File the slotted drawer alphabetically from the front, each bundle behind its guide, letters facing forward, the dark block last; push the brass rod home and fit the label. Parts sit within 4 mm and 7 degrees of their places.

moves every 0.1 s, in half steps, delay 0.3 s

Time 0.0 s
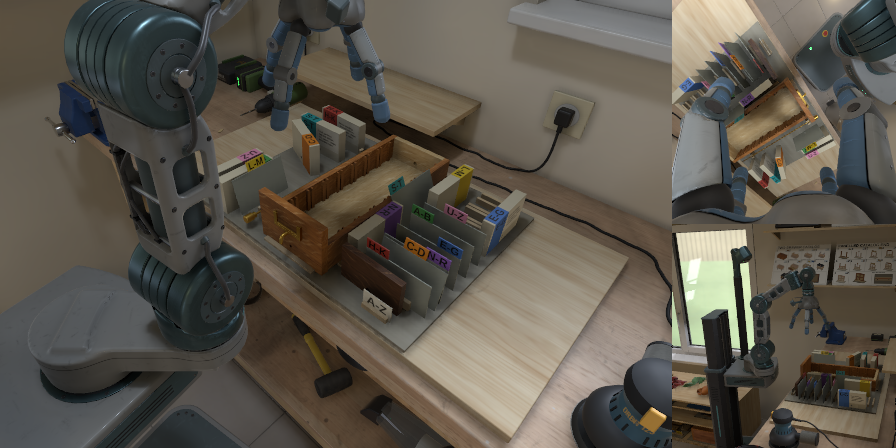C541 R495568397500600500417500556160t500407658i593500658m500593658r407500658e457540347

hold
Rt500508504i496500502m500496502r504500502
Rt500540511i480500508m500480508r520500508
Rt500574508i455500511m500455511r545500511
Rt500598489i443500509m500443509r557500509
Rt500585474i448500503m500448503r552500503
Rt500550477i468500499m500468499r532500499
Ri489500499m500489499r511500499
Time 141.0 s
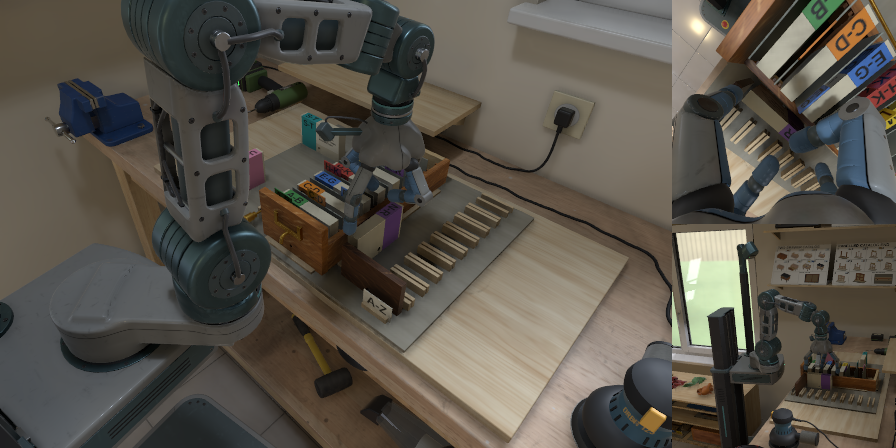C541 R520619400500600500568500573143t500419658i521500624m500581658r479500624e466534356

R500508500
R500516500
R500520500
R500518500
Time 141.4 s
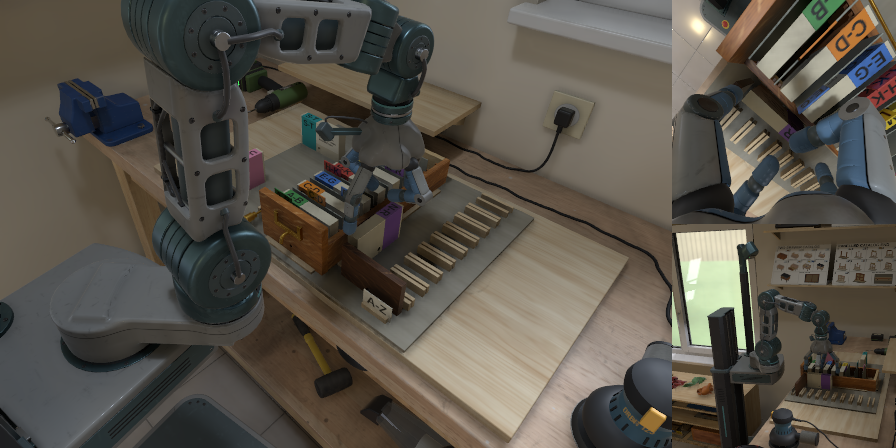C541 R520619400500600500568500573143t500419658i521500624m500581658r479500624e466534356

R500510500
hold
R503500505
R508500509
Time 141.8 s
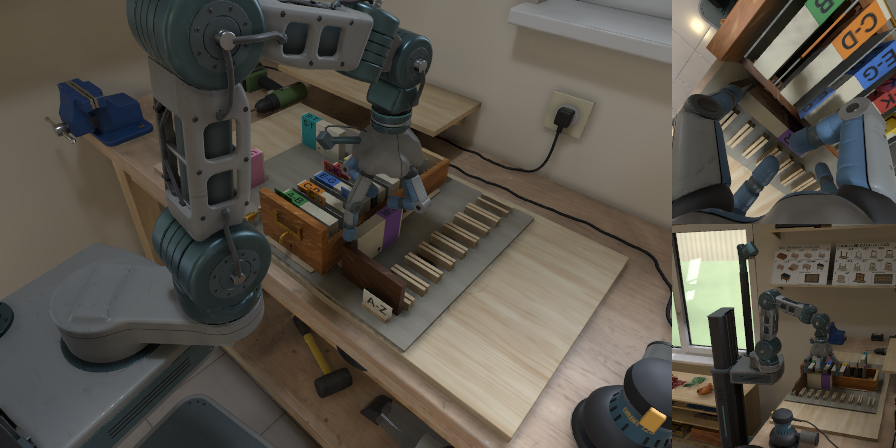C541 R520623400500600500568500573143t500419658i521500624m500581658r479500624e467534357

R512500512
R512500512t500501500
R512500512t500502500
R512500512t500504500
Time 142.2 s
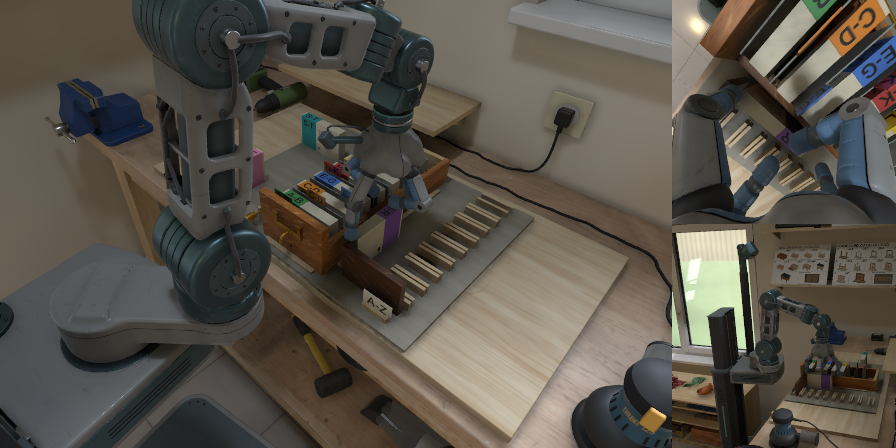C541 R521623402500600500568500573144t500418657i521500624m500581658r479500624e469534358

R507502508t500504500
hold
R495500496t500502501
R490500492t500500501
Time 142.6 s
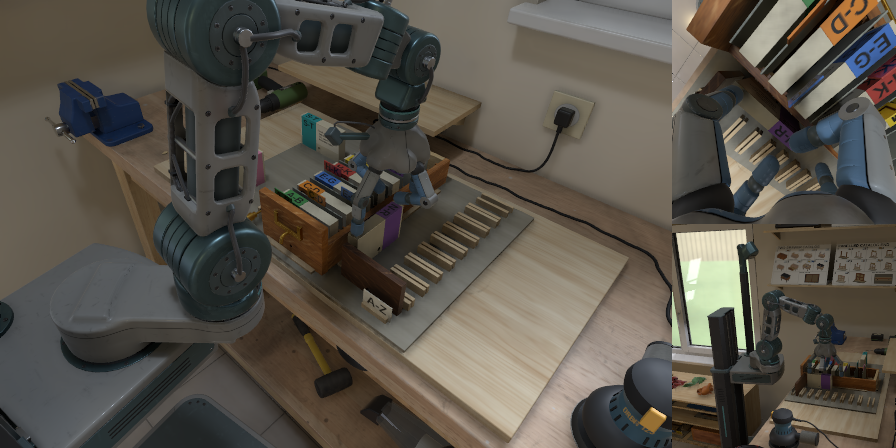C541 R523623404500600499568501573142t500420657i521500624m500581658r479500624e471535360

R492502491t500498501
Rt500495501
Rt500494500
R500502500t500494499
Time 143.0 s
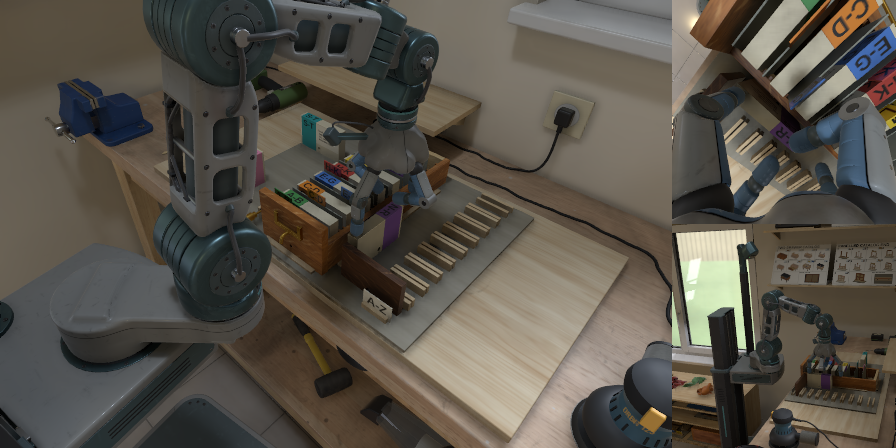C541 R522622403500600500568500573141t500421658i521500624m500581658r479500624e469535359

R499500498t500497498
R497490499502502499500t500501498
R495482496502506499500t500504498
R492486491500516500500t500505500
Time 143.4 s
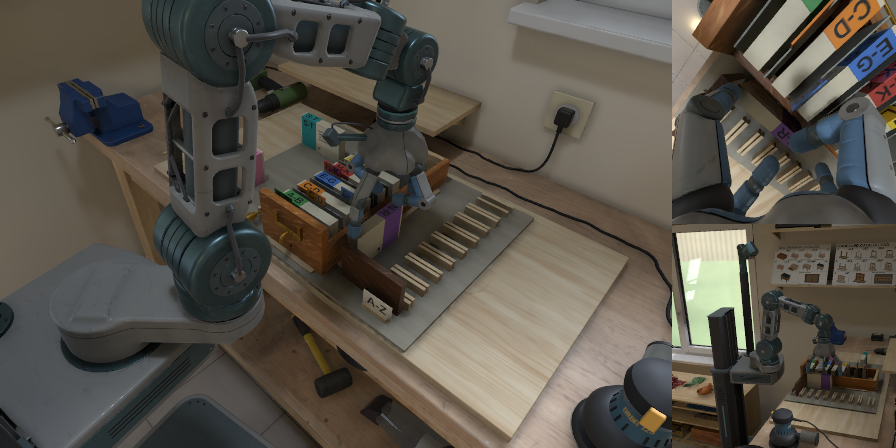C541 R522623402500600499568501573148t500415658i521500624m500581658r479500624e469535359

R488494484500524500500t500503501
R487498482500526500500t500501501
R487500482500522500500t500500501
R492500491500514500500
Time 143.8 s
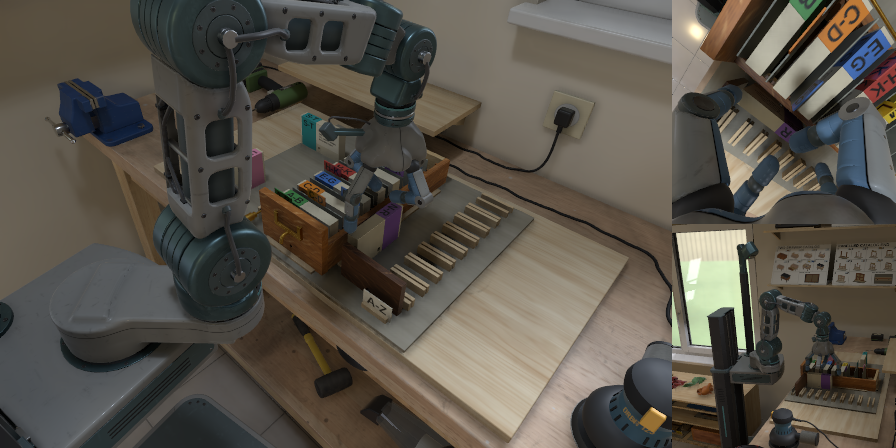C541 R520620401500600500576500565143t500419657i521500624m500581658r479500624e467534357

R496502498
R500512500
R500522500
R500526500
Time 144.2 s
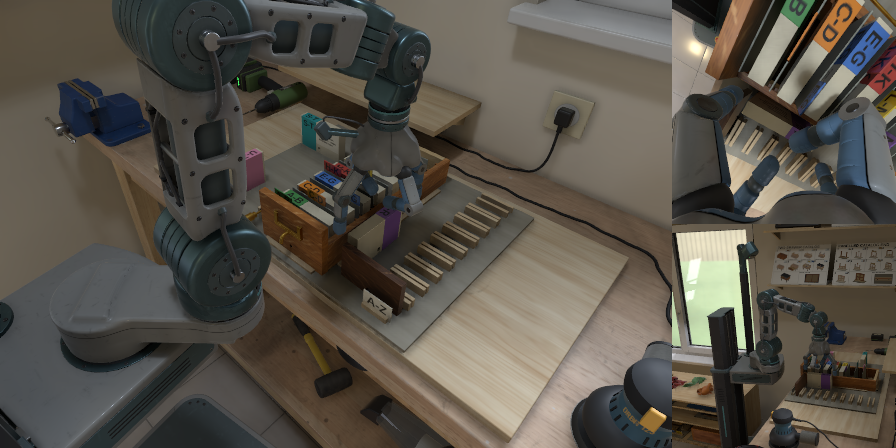C541 R519620398500600500583500556143t500419658i521500624m500581658r479500624e464534355

R500524500
R500516500
R501506502
R506500506
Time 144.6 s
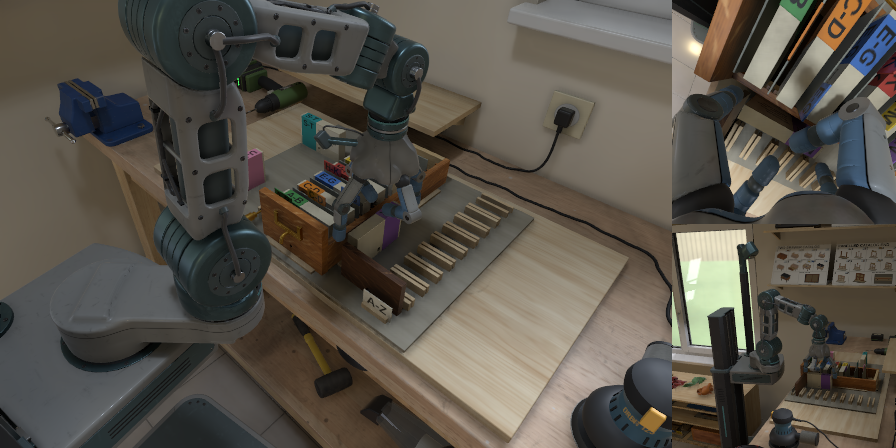C541 R519625398500600500582500557143t500419658i521500624m500581658r479500624e466534356

R512498512
R514500513
R514500513
R514500513
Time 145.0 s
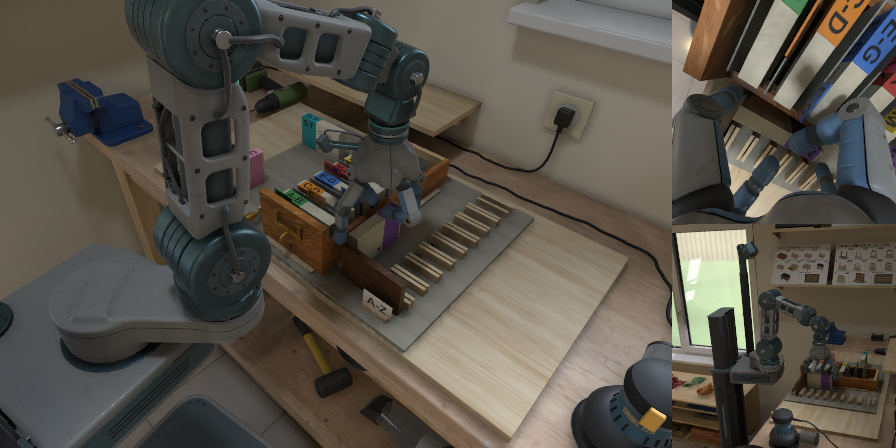C541 R520626399500600500582500557143t500419658i521500624m500581658r479500624e467534358

R513500514
R508500509
hold
R498500497
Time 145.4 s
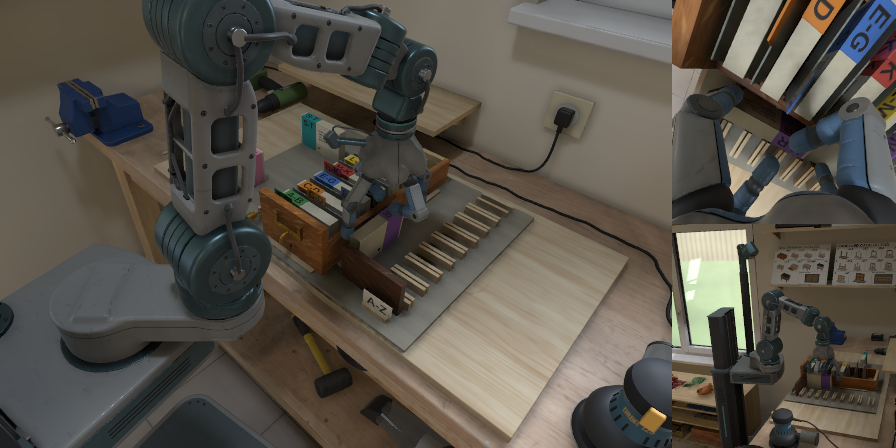C541 R523626402500600500582500557143t500419658i521500624m500581658r479500624e470535361

R496500493
hold
hold
hold
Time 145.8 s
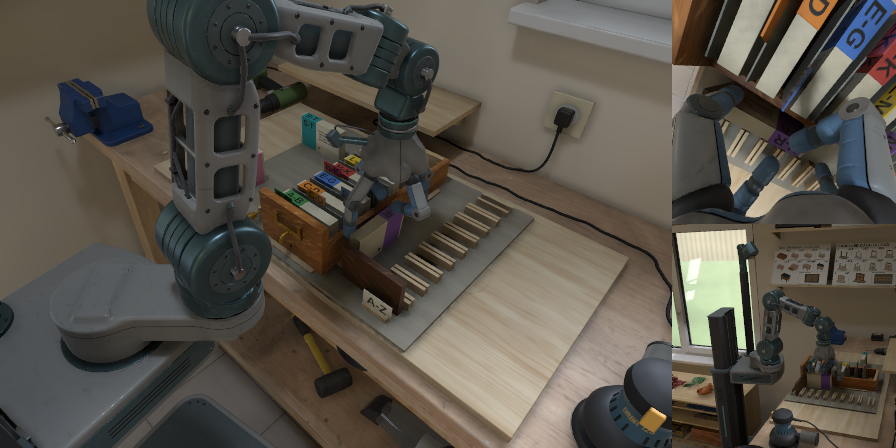C541 R523626402500600500582500557143t500419658i521500624m500581658r479500624e470535360

R495500496500502500500
R492500491
R490500487500502500500
R490502487500504500500
R490502487500504500500
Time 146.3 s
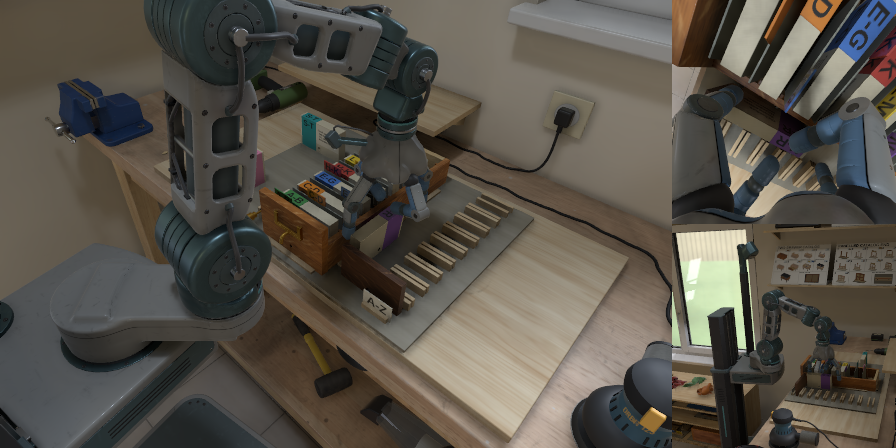C541 R522626401500600500583500556143t500419658i521500624m500581658r479500624e469534359

R491502489500504500500
R494504490500506500500
R494506490500506500500
R496504493500504500500
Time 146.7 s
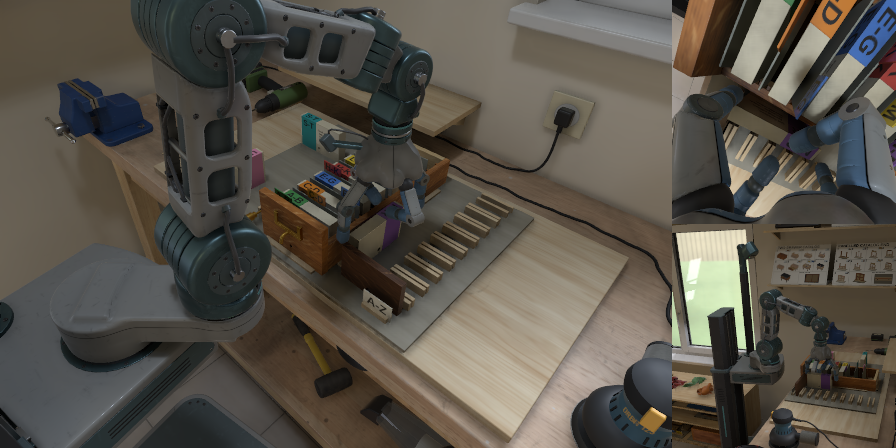C541 R520626399500600500584499554143t500419658i521500624m500581658r479500624e467534357

R499500498
hold
hold
R502502496
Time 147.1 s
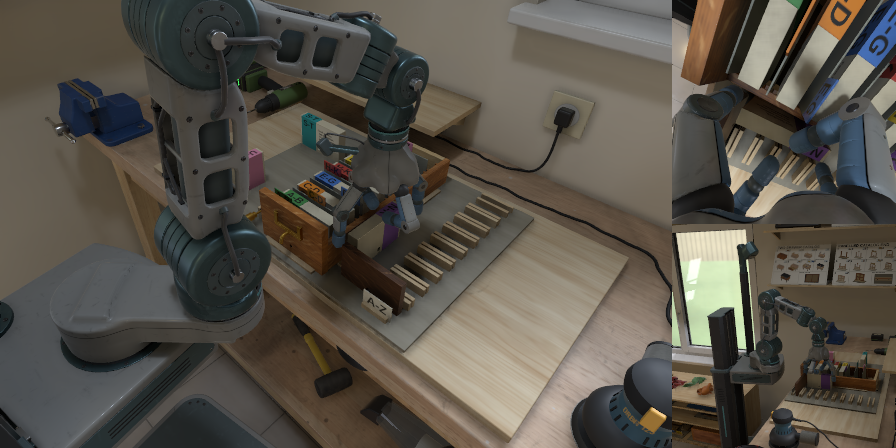C541 R519627397501600500586499551143t500419658i521500624m500581658r479500624e466534356

R507502492
R510502489
R510500489500498500500
R510500489
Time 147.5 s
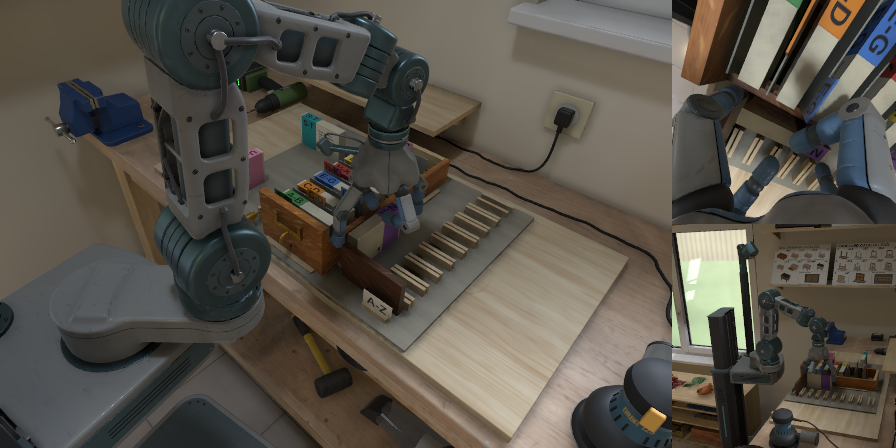C541 R519627396500600500586499551143t500419658i521500624m500581658r479500624e466534356

R510500489500498500500
hold
Rt500499500
R498498504500498500500
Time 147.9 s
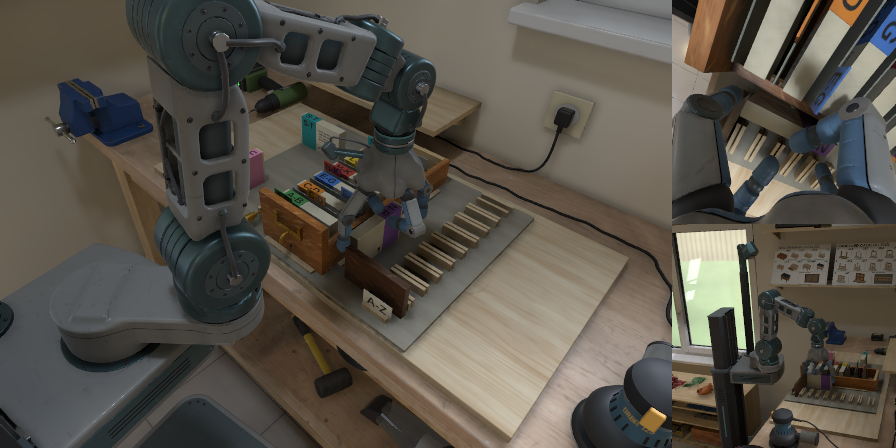C541 R522627394500600500586500552143t500419658i521500624m500581658r479500624e467534356

R495498507500496500500t500499500
R497498506t500501500
Rt500501500
hold
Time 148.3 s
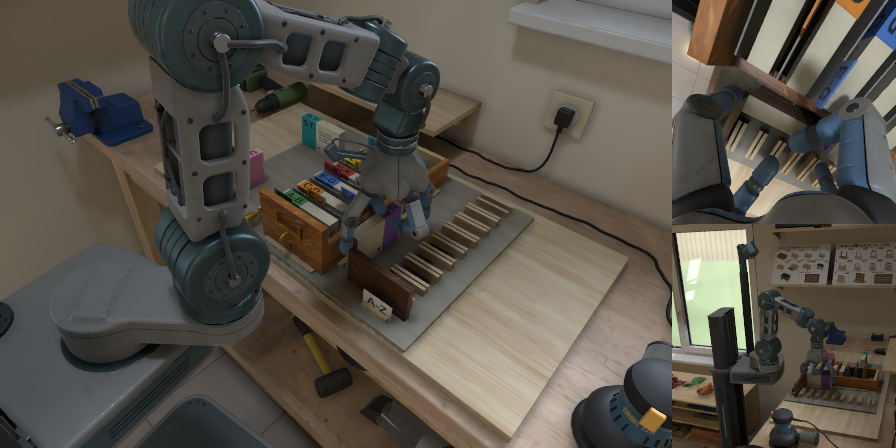C541 R522627394500600500585500553144t500418658i521500624m500581658r479500624e467534356

hold
R500500504498496501500
R498498508498492501500
R497498511500490500500
R499498510500490500500
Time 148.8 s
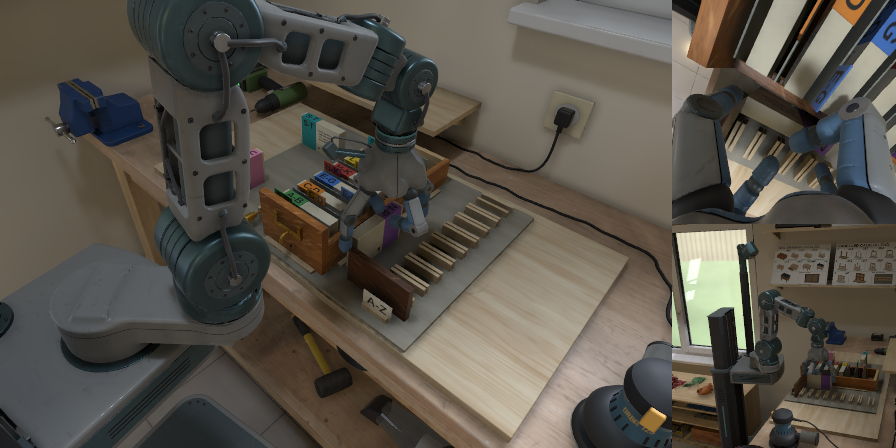C541 R522627395500600500584500554143t500419658i521500624m500581658r479500624e467534356

R504498511500490500500
R508500514500492500500
R509500516
R510500517500496500500
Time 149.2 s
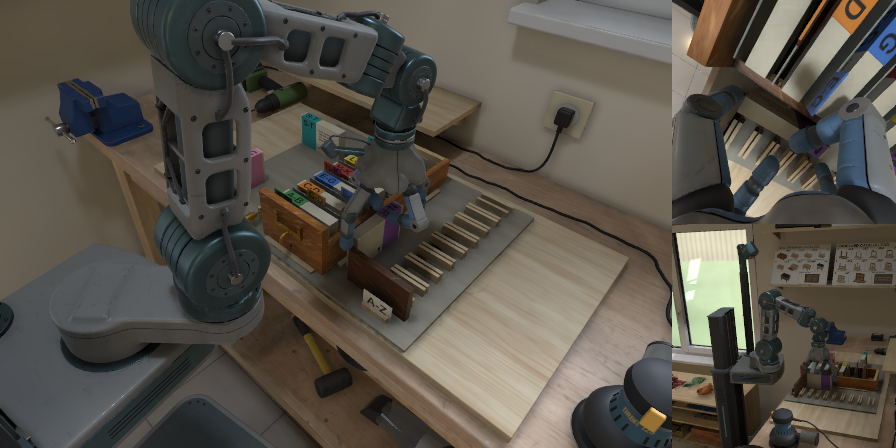C541 R521627397500600500580500560143t500419658i521500624m500581658r479500624e468534358

R513498518t500501500
R512498516500498500500t500502501
R509500511t500503501
R502500503502498499500
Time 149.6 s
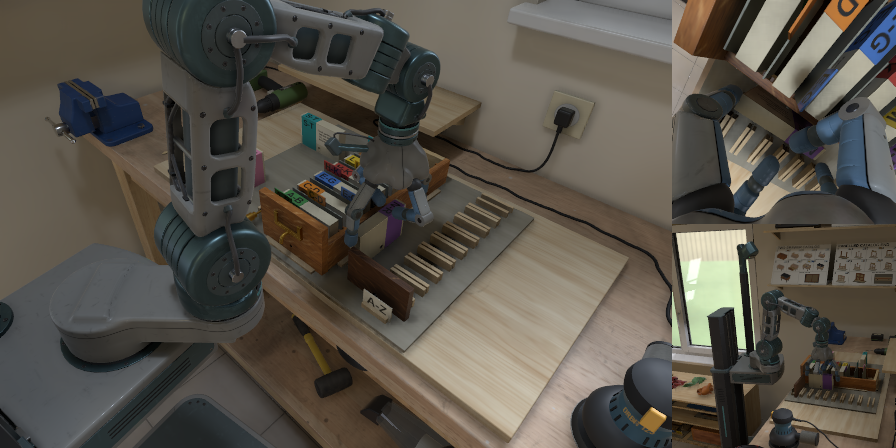C541 R523627400500600500578500563144t500418657i521500624m500581658r479500624e471535360

R496498500502492499500
R488498500500486500500
R485498502500484500500t500499500
R485498502500484500500t500498499
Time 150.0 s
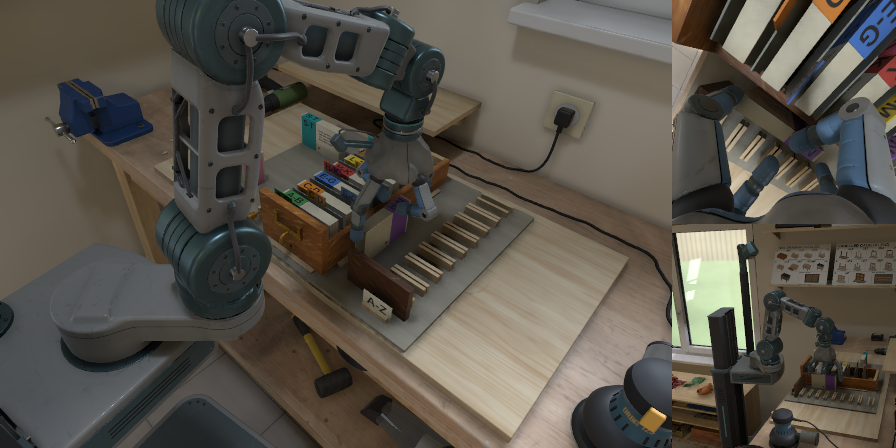C541 R525626402500600500576500564142t500420658i521500624m500581658r479500624e471535361

R491500501500490500500
R497500499
hold
hold
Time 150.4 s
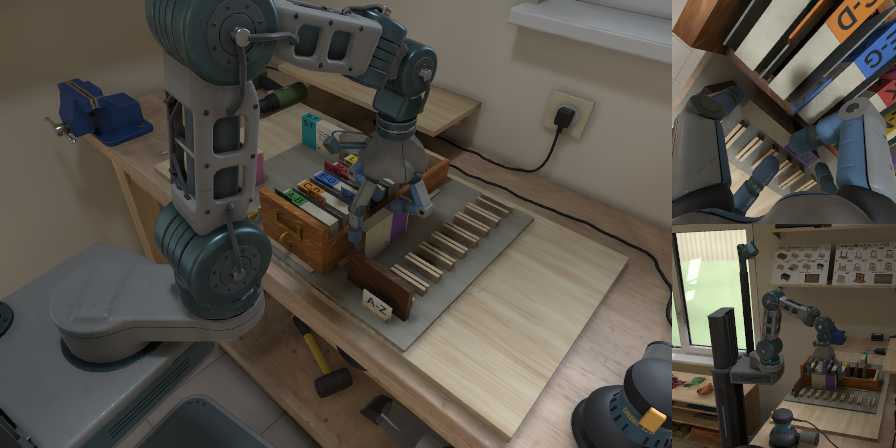C541 R522626402500600500569500573142t500420658i521500624m500581658r479500624e470535360

Rt500510500m500487502
Rm500484503
Rm500484502
Rt500503500m500484501
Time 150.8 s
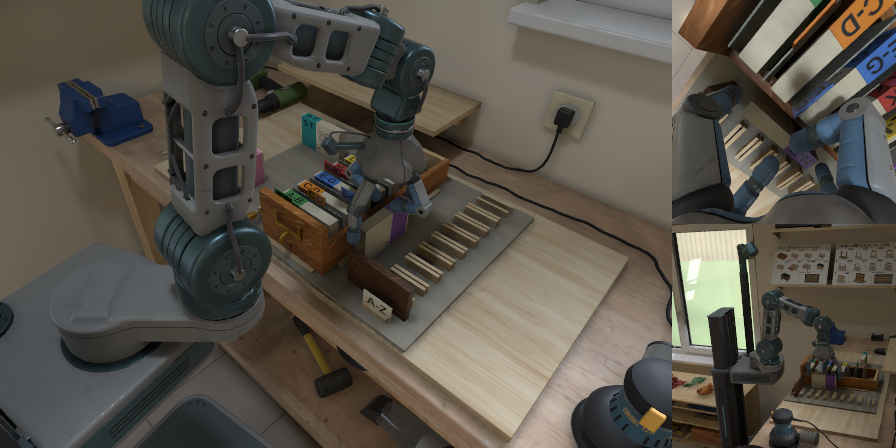C541 R522626402500600500568500573139t500421657i521500624m500580658r479500624e470535360

Rt500502500m500484501
Rt500504501m500484500
Rt500507501m500484500
Rt500512501m500484500
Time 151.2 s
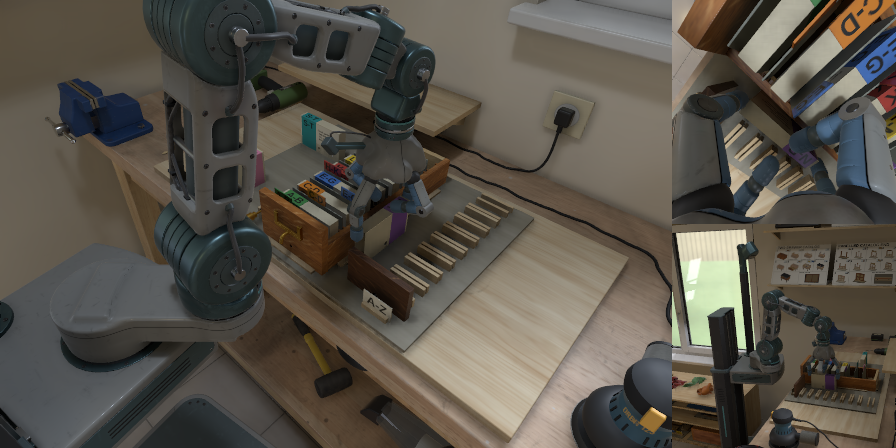C541 R522626402500600500568500573121t500427657i521500624m500567660r479500624e470535360

Rt500515501m500484500
Rt500519501
hold
hold
R500474500
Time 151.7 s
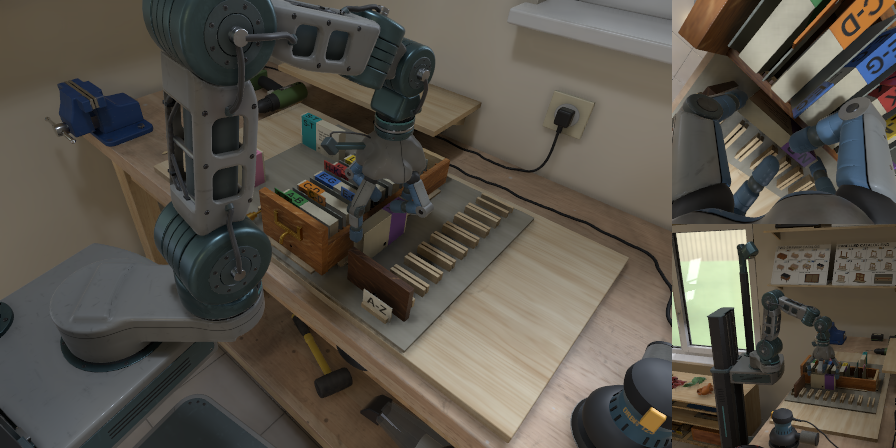C541 R522626402500600500568500573119t500428657i521500624m500567661r479500624e469535360

R501446502500498500500e492500486
R501418506500494500500
R501404513500486500500
R498406529501468497500
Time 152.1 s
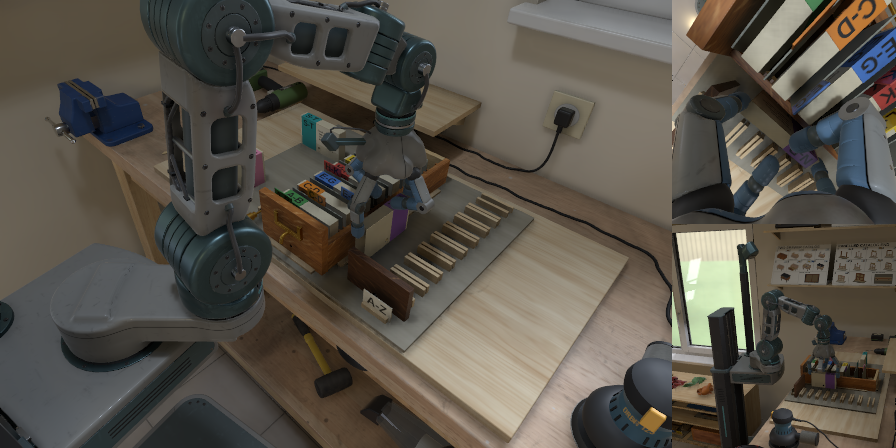C541 R522620402500600500568500573119t500430658i521500624m500569660r479500624e468534358

R496418537501454495500
R497440539503450494500
R495460540504452491500
R497482543500448493500
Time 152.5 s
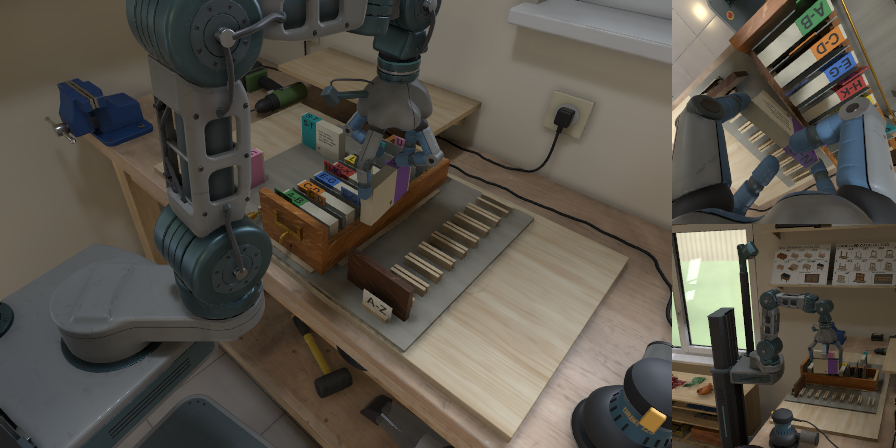C541 R522601407502600501551498586119t500431658i521500624m500569660r479500624e466534359

R500496548497444495500
R504504562495430496500
R504504574494418494500
R504504579493412492500
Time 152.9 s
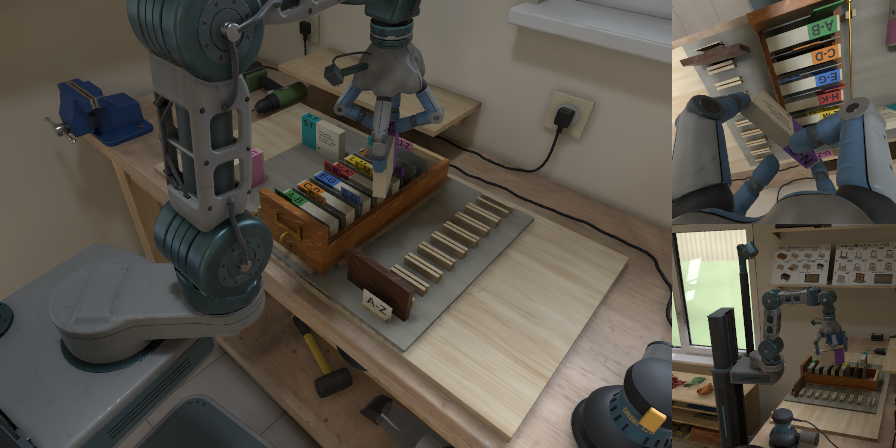C541 R521596417506600503514496599119t500431658i521500624m500569660r479500624e467535363

R504504579493412492500
R504504567493424492500
R504506551494442494500
R504522535493464500500
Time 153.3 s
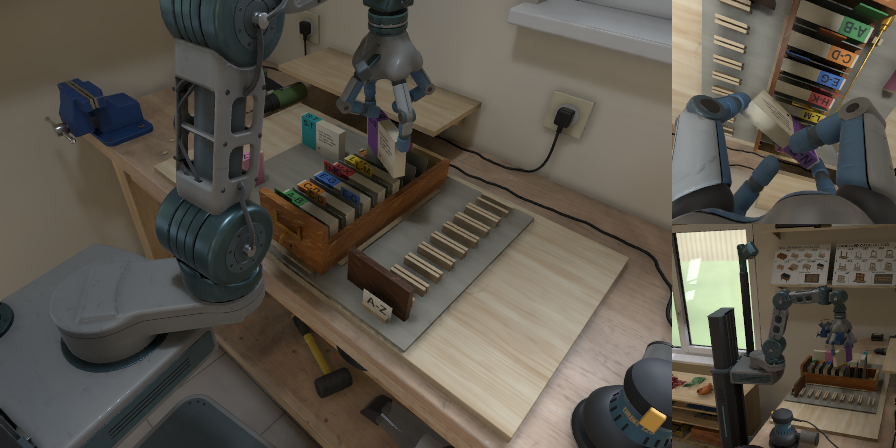C541 R522597433508600503453501588119t500431658i521500624m500569660r479500624e471536377

R506542522490480503500
R508552514490492506500
R503548510490498506500
R502530503
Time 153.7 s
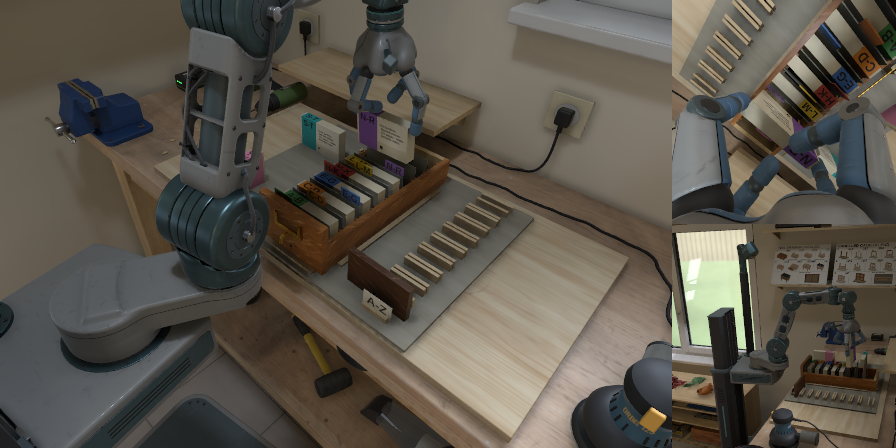C541 R524602441508600500428506569119t500431658i521500624m500569660r479500624e473539387

hold
hold
hold
R502502499
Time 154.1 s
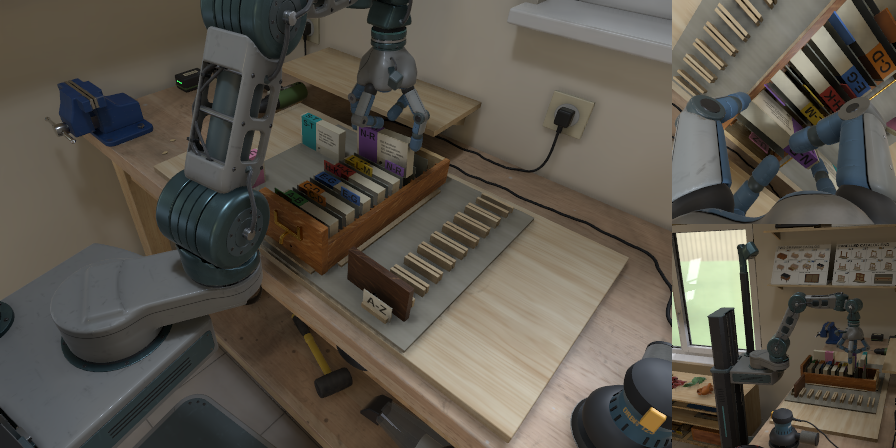C541 R524609443505600495427507568119t500431658i521500624m500569660r479500624e475541392

R502504496
R501510497
R497514502
R496516505
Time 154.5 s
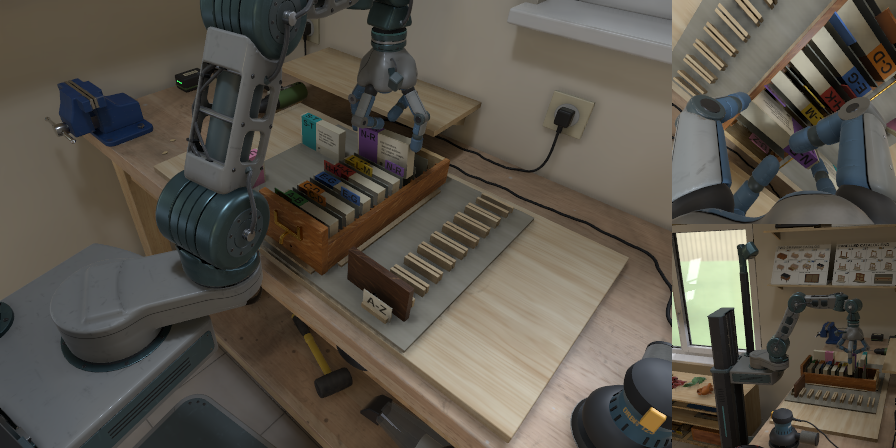C541 R524609442505600495427507568119t500431658i521500624m500569660r479500624e475541391

R496516505
R500520500501500502500
R502526496503500505500e518504483
R504530495505500504500e518506480
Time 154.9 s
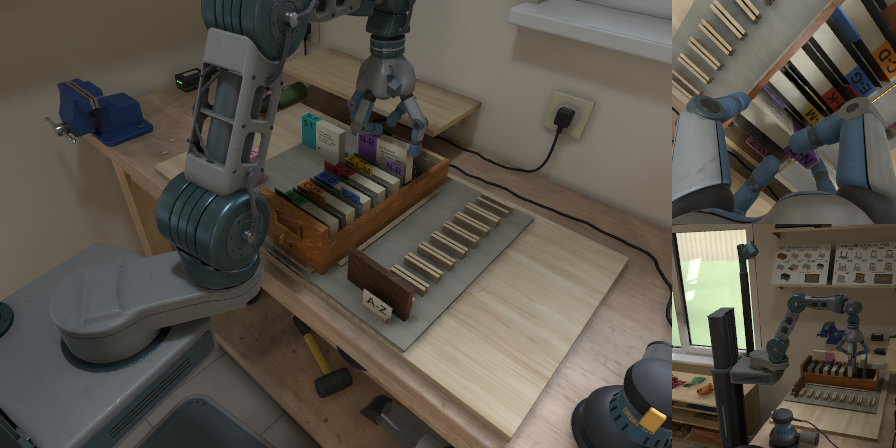C541 R524613443505600495428507569119t500430658i521500624m500569660r479500624e476541391

R502528496505500504500
R501528497505500504500
R502526496505500504500
R502520496505500504500t500498499
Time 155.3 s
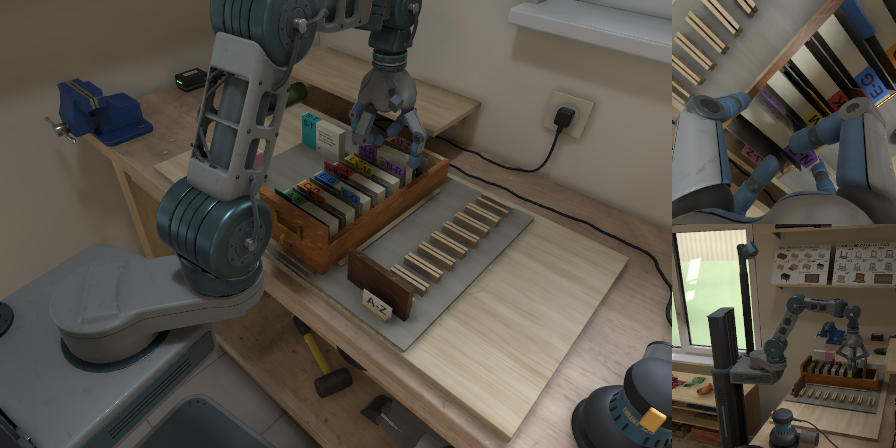C541 R524619442502600497427504569119t500431658i521500624m500569660r479500624e479542388

R502512499
Rt500498499
Rt500503500
Rt500508501
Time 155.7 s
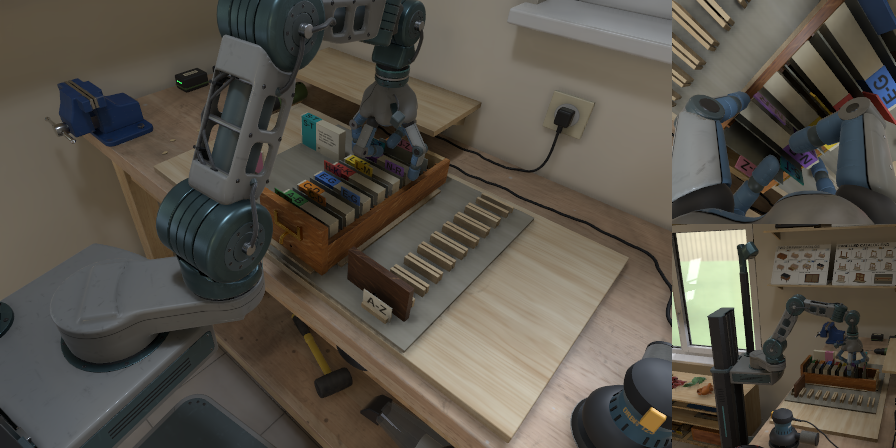C541 R525624442500600500427500568121t500426657i521500624m500566661r479500624e481543387

Rt500512502
R504500495t500487499m500509500
R504500495500500500500t500484498m500512499
Rt500479495m500514498
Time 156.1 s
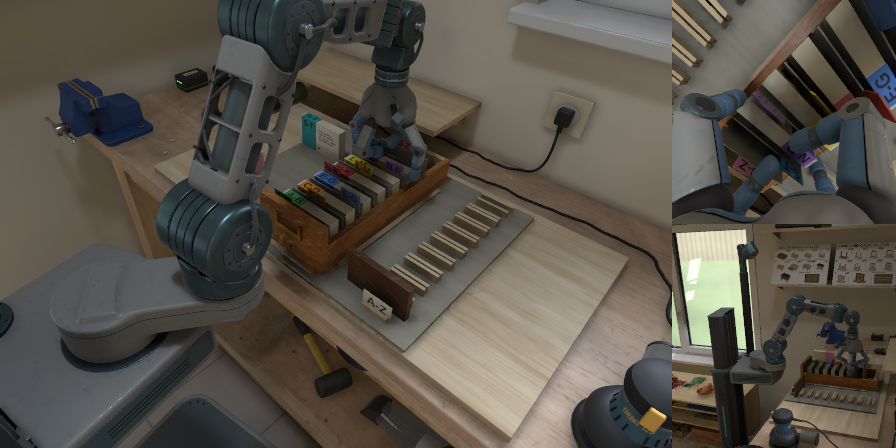C541 R524624442500600500427500568120t500426657i521500624m500565661r479500624e481543387

R500500500t500493498m500513498
Rt500504502m500508498
Rt500510503m500503499
Rt500509503m500500499
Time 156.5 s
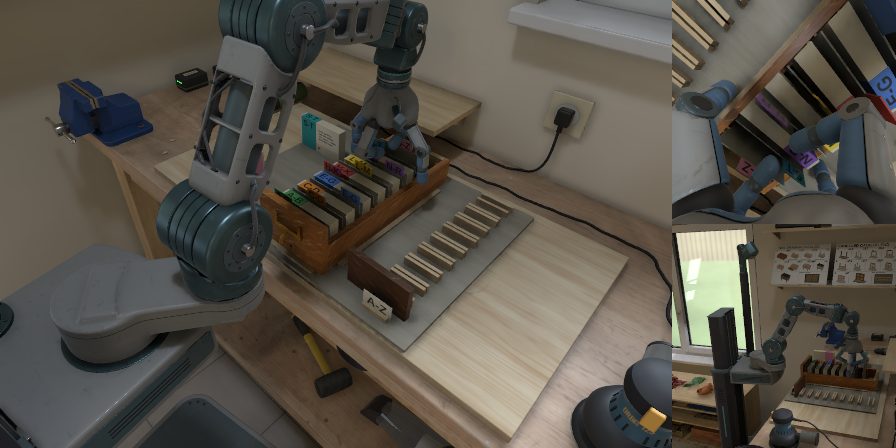C541 R525624441500600500427499569152t500408654i521500624m500578660r479500624e481543386

Rm500499499
hold
hold
R497478502t500501500
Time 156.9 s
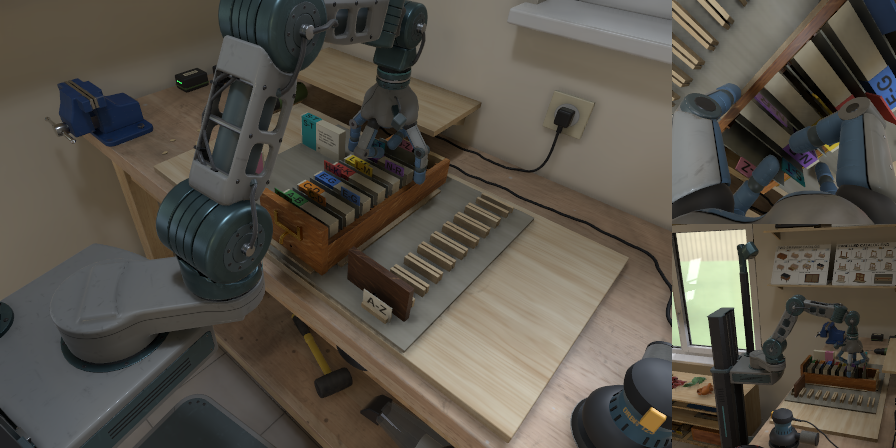C541 R525624442500600500427500569144t500418657i521500624m500581658r479500624e481543387

R492458507
R486458520
R475472536
R456478560
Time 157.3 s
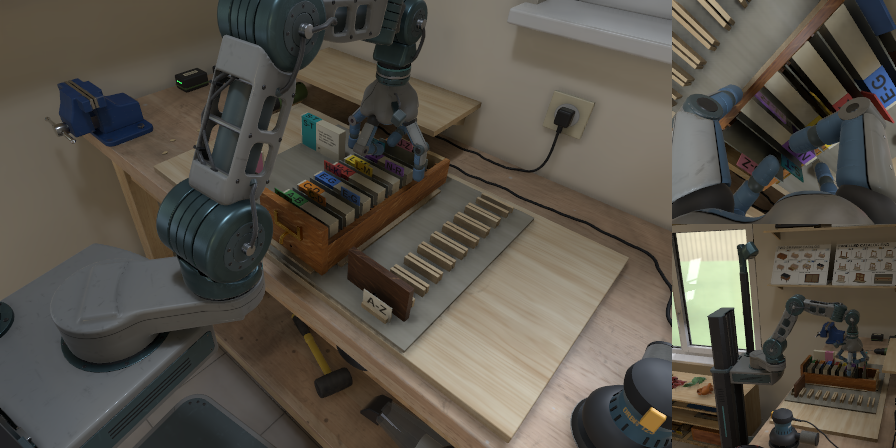C541 R524619442500600500427500569142t500419657i521500624m500581658r479500624e480542386

R438478580500502500500
R427480593
R428486595
R437494583
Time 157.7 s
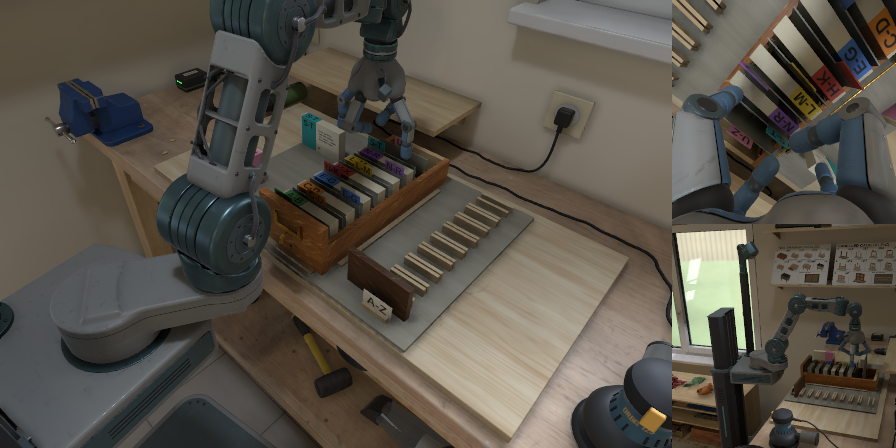C541 R515614454500600500428500569142t500419657i521500624m500581658r479500624e477542393

R448504570502502499500
R457520557
R461534553500500500500
R466538545498500501500
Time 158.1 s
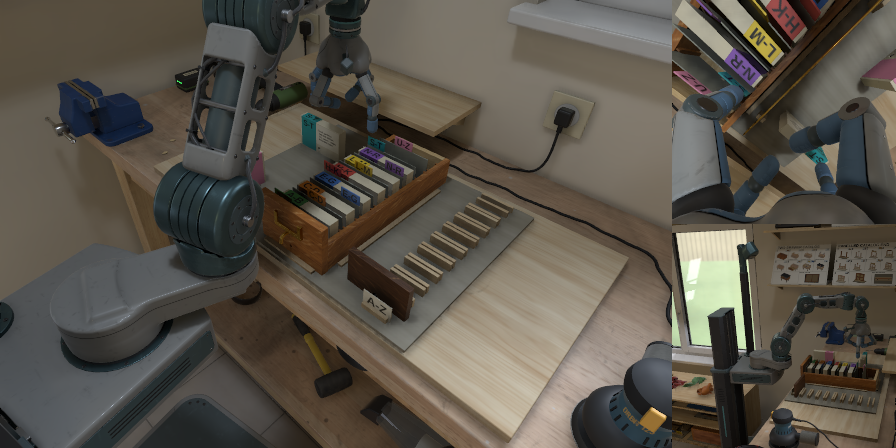C541 R502612472500600500428500570142t500419657i521500624m500581658r479500624e471545406

R471532538
R483518522
hold
hold
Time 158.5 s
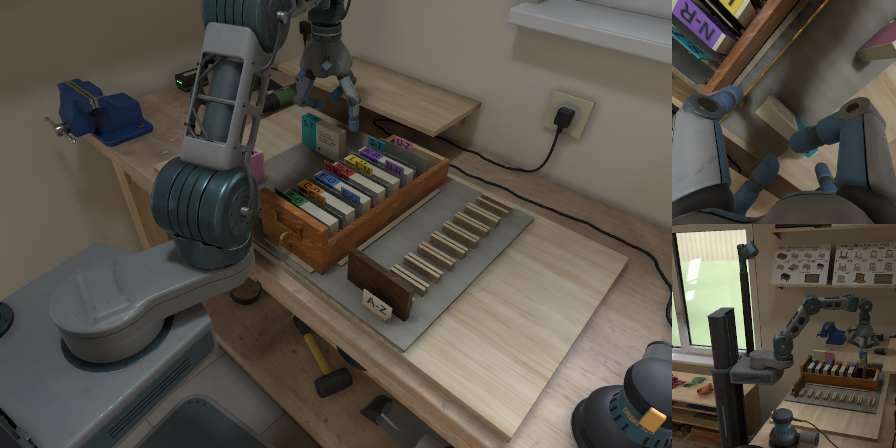C541 R494619482500600499429500570142t500419657i521500624m500581658r479500624e469549415

hold
R500512500
R502524499
R502528499500498500500
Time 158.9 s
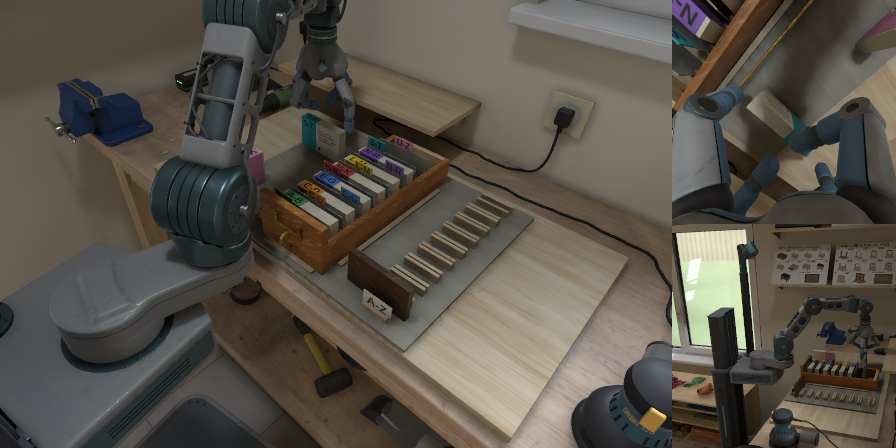C541 R493620483500600500429500570142t500419657i521500624m500581658r479500624e469549416

R500524500
R499514498
hold
hold
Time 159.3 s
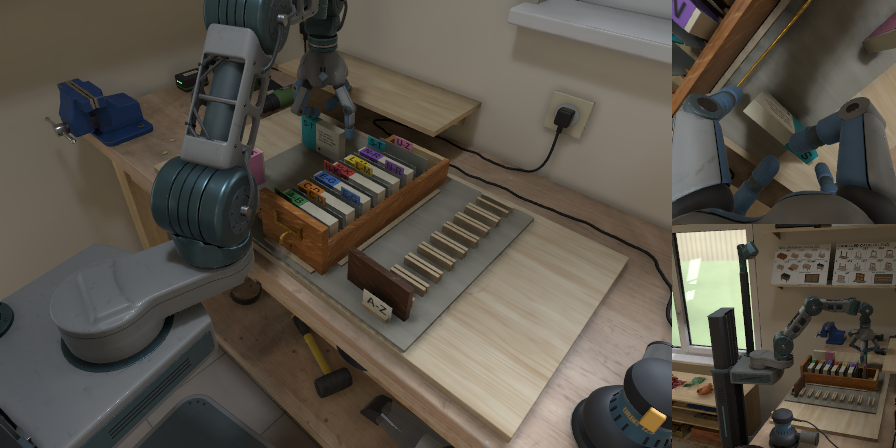C541 R494626483500600500428500569142t500419657i521500624m500581658r479500624e469550416

R500500500
Rt500510500m500493500
Rm500484503
Rm500484502
Rm500484501
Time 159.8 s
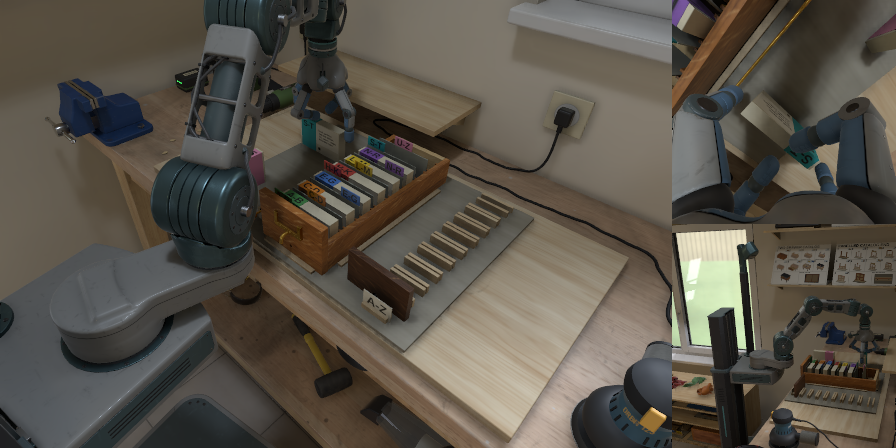C541 R494626483500600500428500569139t500421657i521500624m500580658r479500624e469550416

Rm500484501
Rt500503500m500484500
Rt500507501m500484500
Rt500511501m500484500
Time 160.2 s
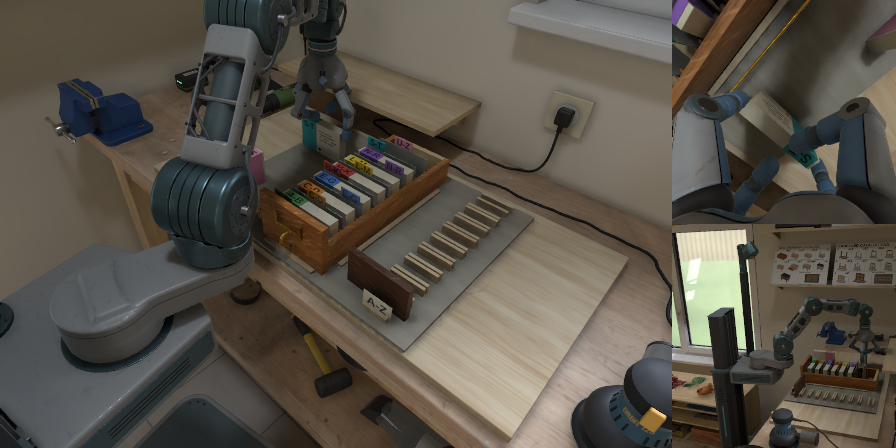C541 R493626483500600500428500569121t500427657i521500624m500567659r479500624e469550416

Rt500515501m500484500
Rt500518501
Rt500521501
hold
hold
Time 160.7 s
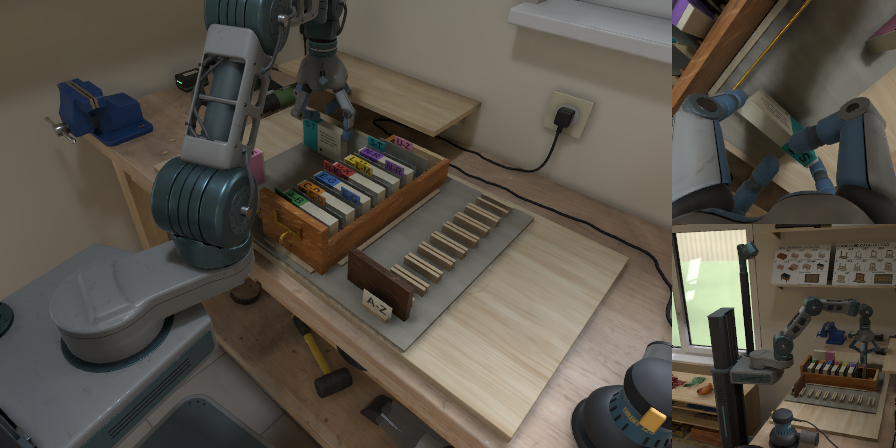C541 R494626483500600500428500569120t500427657i521500624m500565660r479500624e469550416

R499476498503500498500
R499448494508500498500
R504426484511500496500
R514418476511500496500
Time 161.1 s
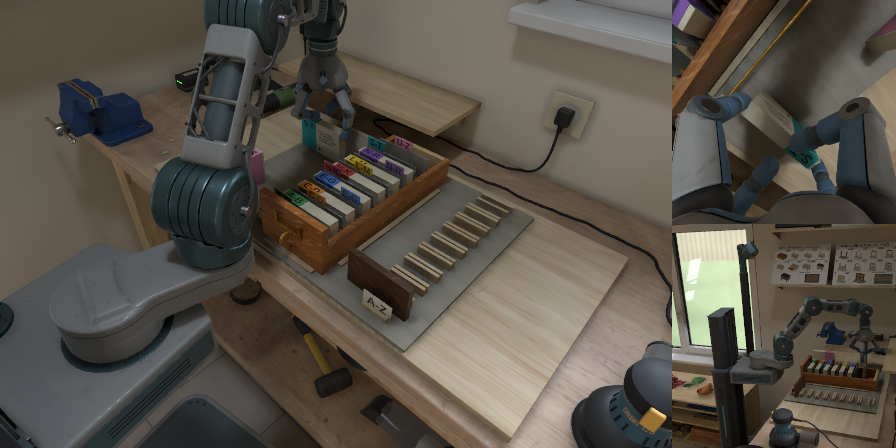C541 R494626483500600500428500569119t500432658i521500624m500570660r479500624e469549415

R532416460510500494500
R548422444510500494500
R558434433511500491500
R563450433508502490500
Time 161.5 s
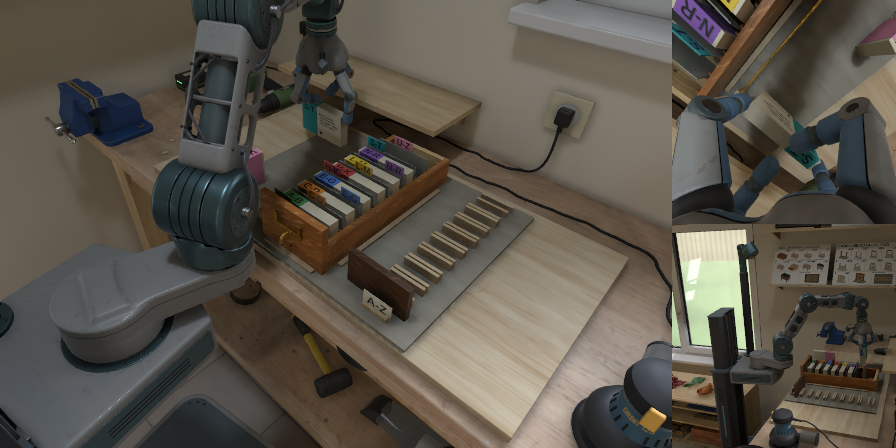C541 R496610479503600508428497569119t500432658i521500624m500570660r479500624e467543405

R570472429505502493500e515490443
R581492425500500493500e521494448
R586498422498500492500e518496459
R578498431495502491500
